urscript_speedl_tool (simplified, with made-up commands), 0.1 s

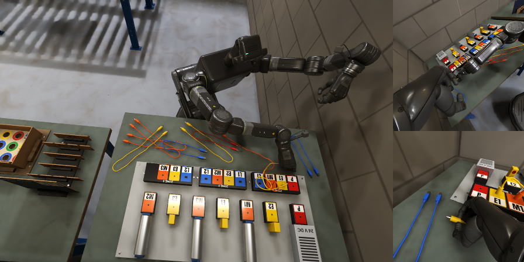R 580 925 315, 50 86 1, 2 0 -100, 0, tips 17 34 106, 20 56 107, 6 43 71, -10 41 63, -21 39 57. L 604 636 536, -25 96 9, 32 0 95, 12, tips 17 -28 106, 18 -66 107, 7 -44 74, -10 -40 66, -21 -39 60. Base. Camera 1742, 7 88 47, 100 -8 0

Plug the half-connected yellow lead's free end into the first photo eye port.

right: speedl(in_tool([0.056, 0.008, -0.131, 0.00, 0.00, 0.00]), a=5)
right: rq_move(254)
right: set_thumb([-0.004, -0.007, 0.010])
right: set_index([-0.005, 0.010, 0.009])
right: set_middle([0.000, 0.000, -0.010])
right: set_ring([0.000, 0.000, 0.000])
right: set_little([0.000, 0.010, -0.008])
left: speedl(in_tool([0.000, 0.000, 0.000, 0.00, 0.00, 0.00]), a=5)
left: rq_move(222)
left: set_thumb([0.000, 0.000, 0.000])
left: set_index([0.000, 0.000, 0.000])
left: set_middle([0.000, 0.000, 0.000])
left: set_ring([0.000, 0.000, 0.000])
left: set_little([0.000, 0.000, 0.000])
set_base([0.000, 0.000, 0.00])
